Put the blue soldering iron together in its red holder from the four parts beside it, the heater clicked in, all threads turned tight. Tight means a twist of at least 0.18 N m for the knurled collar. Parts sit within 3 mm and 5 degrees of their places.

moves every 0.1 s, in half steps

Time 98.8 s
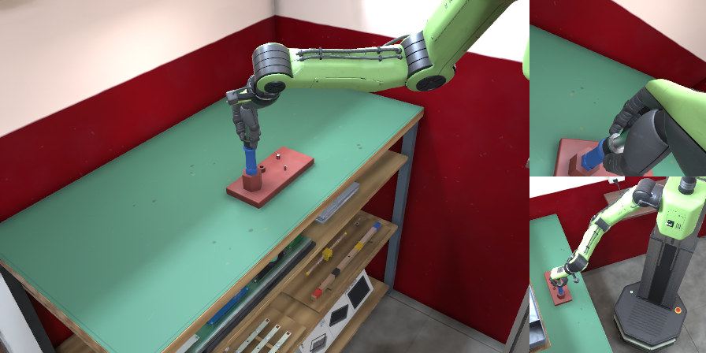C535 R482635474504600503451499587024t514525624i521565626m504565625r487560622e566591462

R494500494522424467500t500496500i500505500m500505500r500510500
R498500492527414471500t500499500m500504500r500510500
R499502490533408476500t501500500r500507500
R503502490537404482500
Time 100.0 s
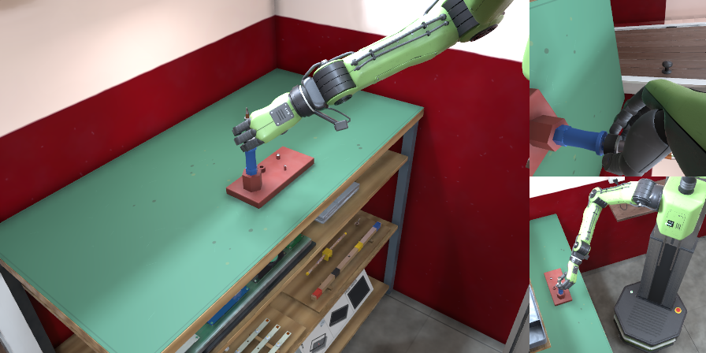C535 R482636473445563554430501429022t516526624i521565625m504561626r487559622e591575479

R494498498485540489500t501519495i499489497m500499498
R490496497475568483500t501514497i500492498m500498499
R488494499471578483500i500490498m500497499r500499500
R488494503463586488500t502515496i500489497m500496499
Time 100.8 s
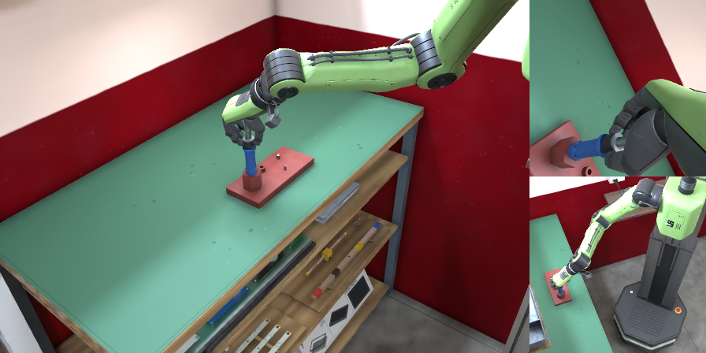C535 R482636473514595530410500543018t513529624i521563626m504562625r487557622e572591463

R501494510465596522500t503514496i499491497m500498499
R502494508471590527500t501504499i500497499m500499500
R504496506476582531500t500499500i500501500m500501500r500501500
R506496506480570535500t500497500i500501500m500503500r500503500
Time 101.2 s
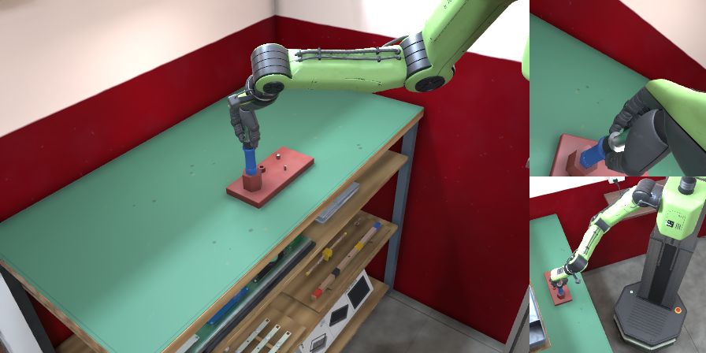C535 R482636474502600501454500589020t513528624i521565626m503562625r487557622e566591461

R506498504484556537500t501496500i500503500m500504500r500504500
R506500504491532522500t501496500i500504500m500504500r500505500
R504500502496512508500t501497500i500505499m500505500r500510500
Rt501498500r500510500
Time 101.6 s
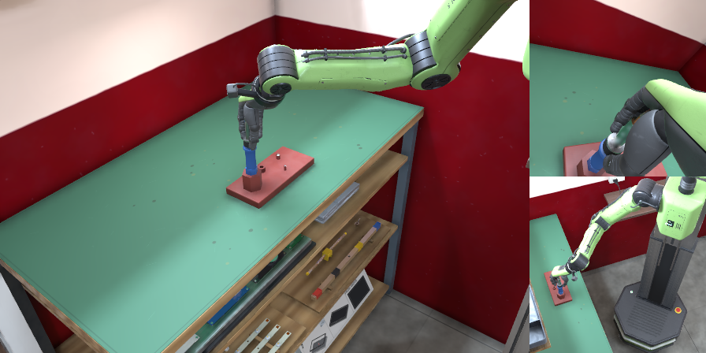C535 R482635474488599497473500596028t514524624i521569626m503567625r487563622e569591463

hold
R498500500502496496500t501500500i500500501
R496498500507476482500i500499500
R494500496512454467500i500499500
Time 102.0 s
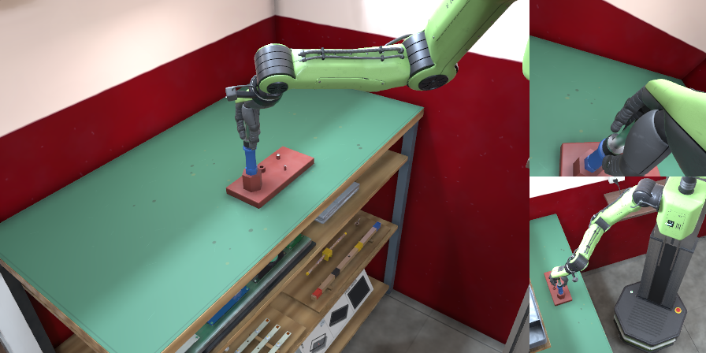C535 R482635474497600500462499592030t515524624i521570625m503569625r487571622e568591462

R494500494518436465500m501501501
R494500494522424467500
R498500494529414471500
R499502490533408476500
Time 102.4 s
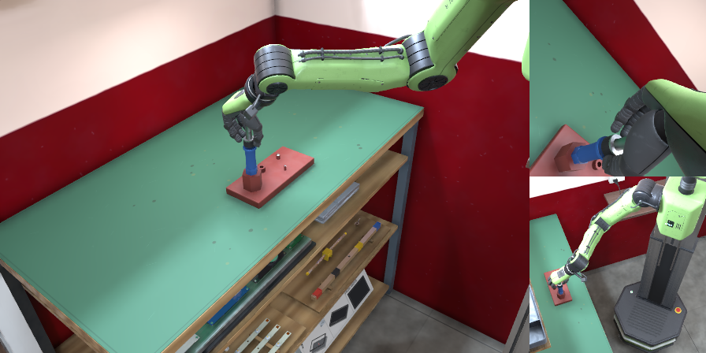C535 R482635474515596524416500554031t515524624i521569625m504570626r487571622e567591462

R503504490537404482500
R505504490541404488500t500503500i500497500m500495499r500495500
R507506490544404496500t500504500i500496500
R510506492542408504500i500496500m500495500r500495500
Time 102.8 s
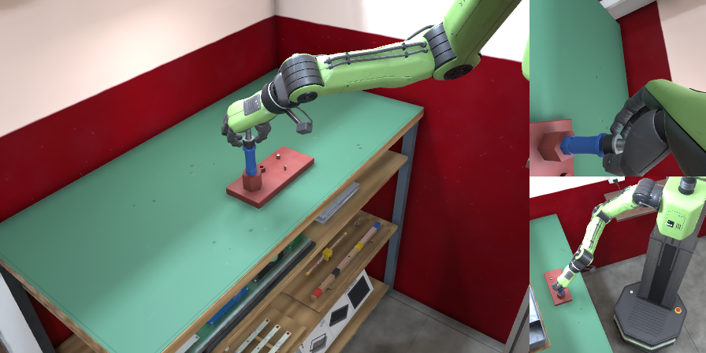C535 R482636473491582557401500484025t515526624i521567625m504566625r487566622e579589467

R512506493539412510500t500504500i500496500m500496500r500494500
R512506497533418514500t500498500i500496500m500496500r500494500
R512506501525426517500i500495500m500495500r500494500
R510506503517442515500t500501500i499500500m499500500
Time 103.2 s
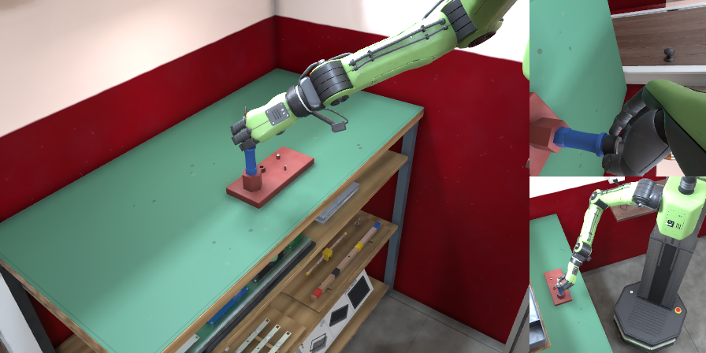C535 R482636473448565556427500432022t515525624i521563626m504562625r487560622e590577477

R504502502502490502500t500510498i500498499m500501500
R494498498487540489500t501518496i500495498m500500499
R488496497475568483500t502520494i500490497m500495498
R488494499469580484500t502517495
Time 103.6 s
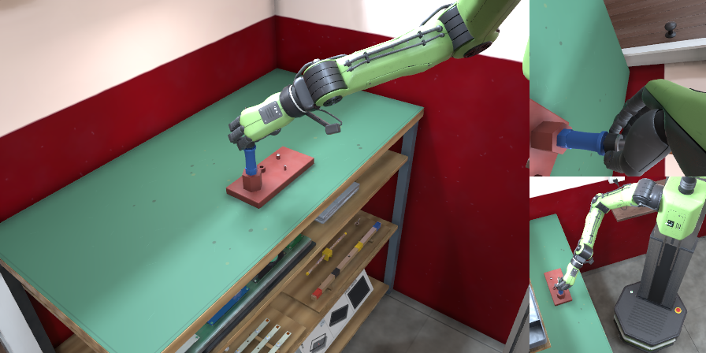C535 R482636473471574560410500457019t515529624i521564625m504563625r487559622e588581474

R486494503463588488500t502517495i499489497m500494498r500499500
R488494505458592494500i499488496
R490494508456594500500
R493494510456598508500
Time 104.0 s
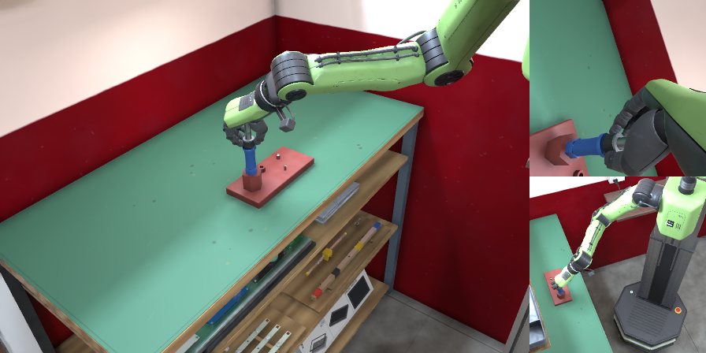C535 R482636473507590544401500516018t514529624i521564625m504562625r487558622e575590464

R497494510461598516500
R501494510465596522500
R502494508469590528500
R504496508476582531500t503513496i500492497m500497499
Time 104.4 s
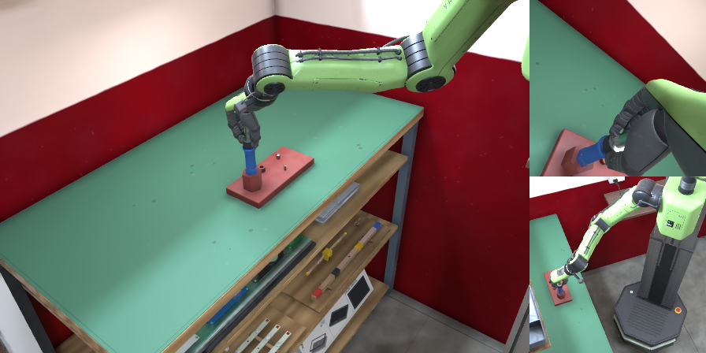C535 R482636474509599506441500581018t513529624i521563625m504561624r487558622e567591461

R506496506480572535500t501504499i500497499m500499500
R506496504486554533500t500499500i500501500m500501500r500501500
R502498502498510506500t500498500i499502500m500503500r500503500
R496498498511466477500t501497500i500503500m500504500r500504500
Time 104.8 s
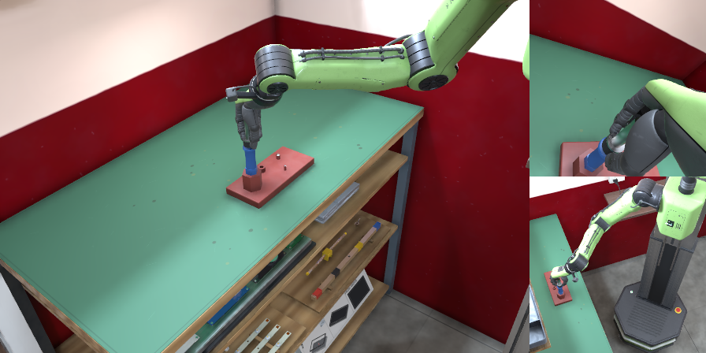C535 R482635474498600500461499592022t513527624i521566625m504563624r487559622e567591462

R492500496518438465500t501496500i500504500m500505500r500505500
R494502494522424467500
R498500492527414471500
R501500490533408476500m500502500r500508500
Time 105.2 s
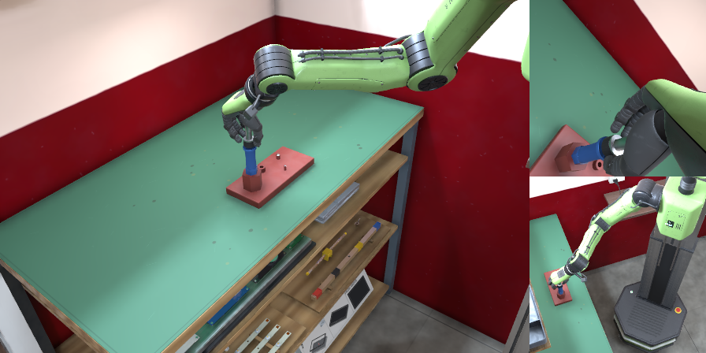C535 R481635474515596523416500554029t513524624i521569625m504567625r487564622e567591462

R503504490537404482500t501500500m500502500r500507500
R505506490541404488500
R507506490544404496500i500501500m500501501
R510506492542408504500
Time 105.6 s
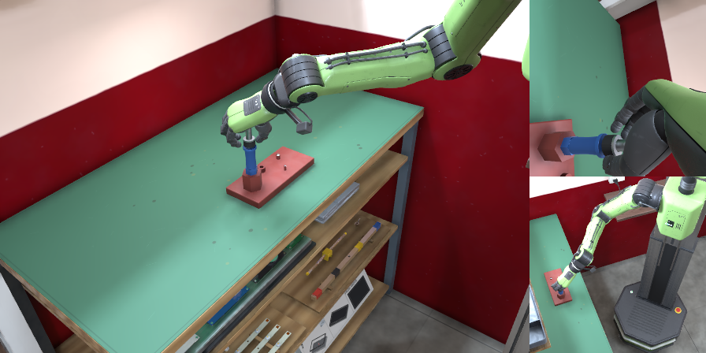C535 R482636473491582556401500484030t514524624i521570625m504569625r487570622e579589467

R512506495539412510500
R514506497533418514500
R512506501525426517500
R510506503519438517500
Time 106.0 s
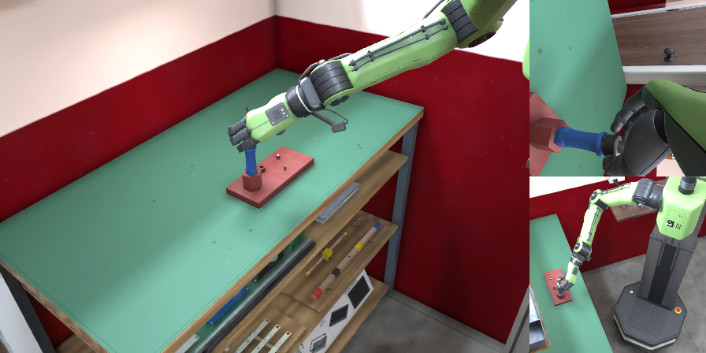C535 R482636473448565556427500431031t514524624i521570625m504569626r487570622e590577477

R508502502510462509500
hold
R500500500500498500500
hold
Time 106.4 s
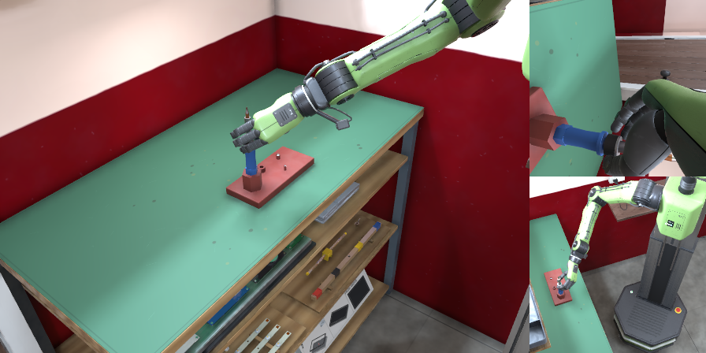C535 R483636473440561551435501424031t514524624i521570625m504569626r487570622e591574480

hold
hold
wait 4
Rt501504501i500495500m500494500r500494500
hold
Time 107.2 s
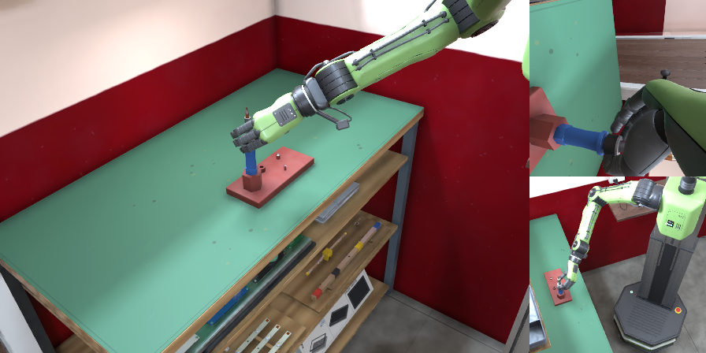C535 R483636473440561551435500424027t515525624i521568625m503567626r487568622e591574480

Rt501504500i500495500m500494500
R500500500t500505500i500495500m500494500r500494500
Rt500501500i500495500m500494500r500494500
Rt500503499i500498499m501499499r500494500
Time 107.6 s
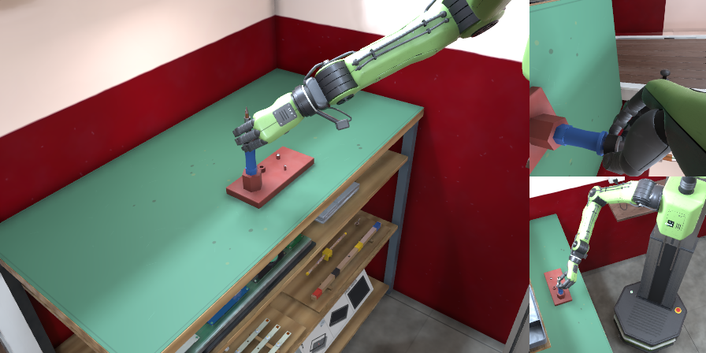C535 R483636473440561551435500424021t515527625i521564626m503562626r487561622e591574480

Rt501511497i499496498m501498498
Rt502519494i499493497m501497497
R496500500496514496500t502520494i499491497m500495498
R492498496487540489500i500490497m500494497
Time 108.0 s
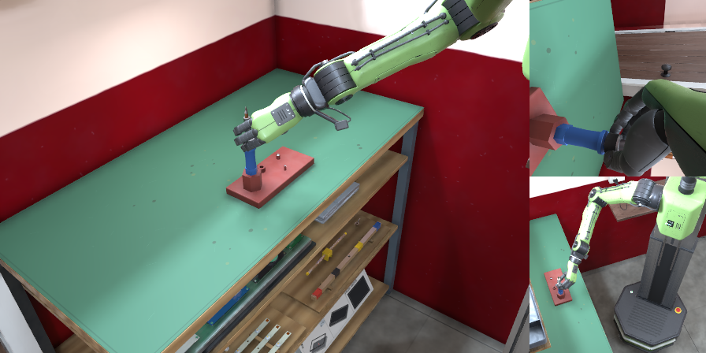C535 R483636473446564555429500430019t515529624i521564625m504563625r487558622e591574480

R490496495479562483500m500493498
R488496497473576483500
R486496501465584486500m501494498
R486496505461588490500
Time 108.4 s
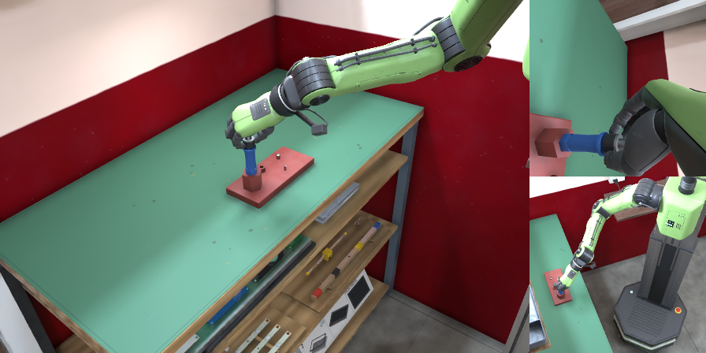C535 R482636473483579559404500473018t514529624i522564625m504562625r487558622e583586470

R488496507458592496500
R490496508456596504500
R495494510459598512500
R499496512463596520500
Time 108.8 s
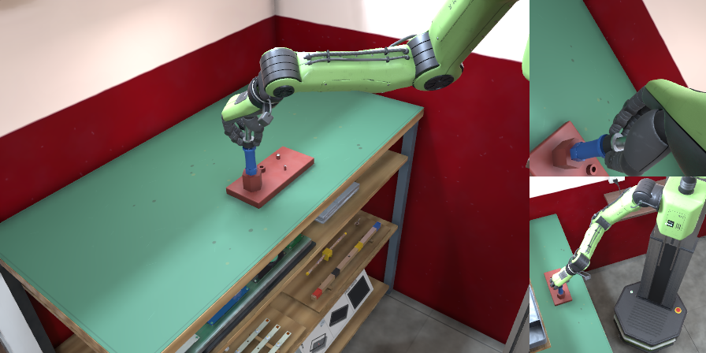C535 R482636473515596525414500551018t514529624i522563625m504562625r487558622e570591462

R501496510469592526500
R502496508473586529500
R504498508478576533500t502509498i499495499m500497499
R506498506482564537500t500499500i500499500m500499500
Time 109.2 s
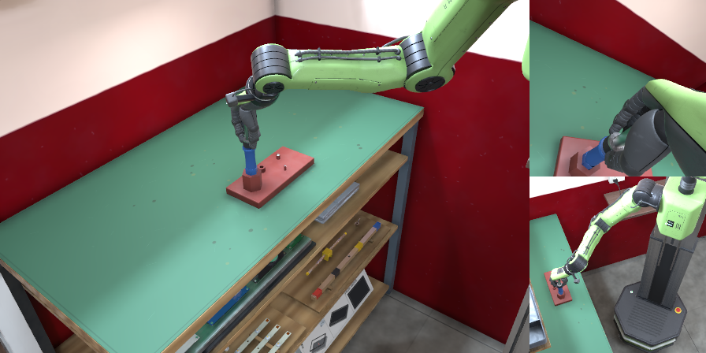C535 R482636474499600500459500591018t514529624i522564625m504562625r487558622e566591461

Rt500498500i500502500m500501500r500502500
R498500502503486490500t500497500i500503500m500503500r500503500
R494500498514450469500t500497500i500504500m500504500r500505500
R492502494520430465500t500497500i500504500m500504500r500504500
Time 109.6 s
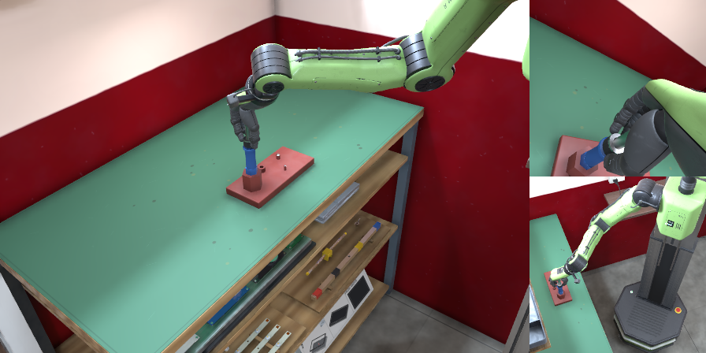C535 R482636474507600505445500584025t513525624i522567625m504565625r487562622e566591461

R494502492524418469500i500502500r500503500
R500500492531410474500
R504500492535406480500m500503500r500504500
R503504490539404484500t501500500r500507500
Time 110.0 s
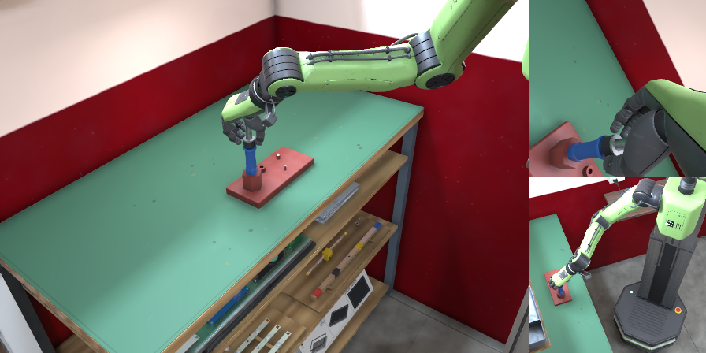C535 R481636474511592537404500529029t513524624i522569625m504568625r487565622e571591463

R505506490542404492500t502505500i499496500m500496500r500494500
R509506490542406500500m500496500r500494500
R512506493540410508500t501505500i499495500m500496500r500494500
R512506497537414512500t500499500i500495500m500496500r500494499
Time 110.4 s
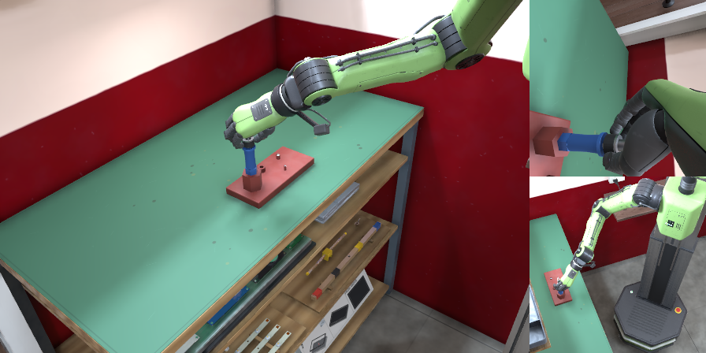C535 R482636473474575561408500461022t515527624i521565626m504565625r487561622e584585471

R512506499529422517500i501500500m500496500r500494500
R512506501523430517500m500496500
Rt500502500i500498500m500501500r501500500
R498500500494516496500t500509498i499494498m500499499
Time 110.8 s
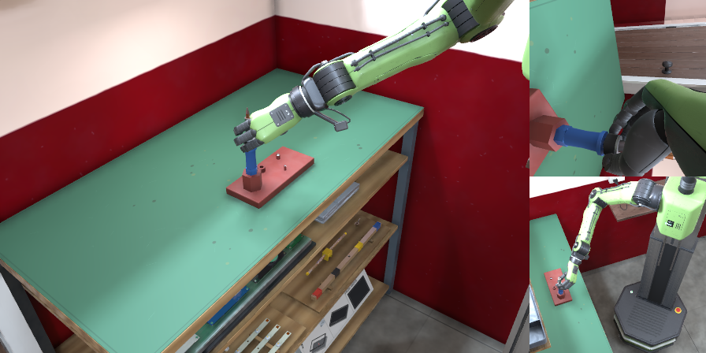C535 R482636473447564555428500430022t515526624i521564626m504562625r488556622e591575479

R490498499479556485500t501514497i499491498m500498499r500502500
R488496497473576483500t501509498i500494498m500498499
R488494499467584486500t502509498
R488494503459590490500t502511497i500493498m500498499
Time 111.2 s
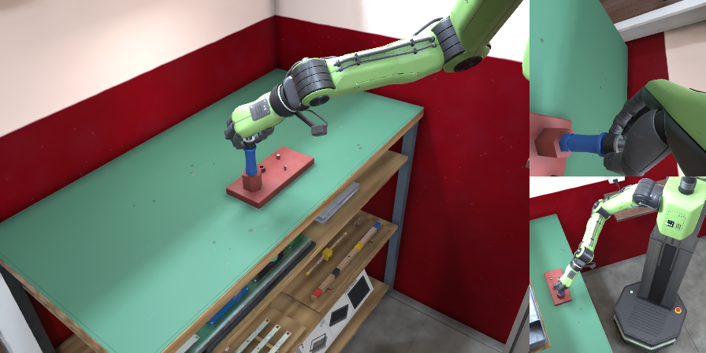C535 R482636473483579559404500472020t514527624i521563625m504562625r487558622e583586470

R490494506458594496500t502513497i499492498
R492494508456596504500t503514496i499491497m500497499
R494492508459596512500t504516496i499489497
R499492510463596518500t505517495i499488496m500497499
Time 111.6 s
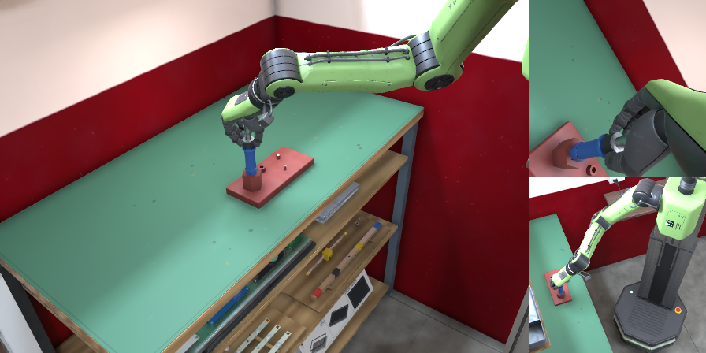C535 R481636473515596525414500550018t513529624i521563626m504561624r487558622e570591462

R501494510467594526500t502508498i500494498m500499499
R502496508473586529500t500499500i500499500m500501500
R506496506478576533500t500498500i500501500m500502500r500502500
R506496504482564537500t500497500i500503500m500503501r500503500
